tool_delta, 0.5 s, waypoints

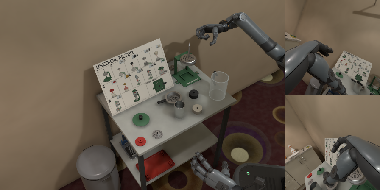R 275 942 1313, -47 38 -80, -88 -18 43, 38, tips 17 7 120, 27 79 112, 6 44 75, -13 40 67. L 202 980 604, -8 31 95, 93 38 -4, 96, tips 17 13 122, 29 -106 124, 6 -107 125, -18 -107 121. Base. Camera 1978, -4 71 70, 100 6 0

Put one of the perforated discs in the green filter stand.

R489550483524470486480t500516487i498484494m500500498r500500498 L500500500 B500500500
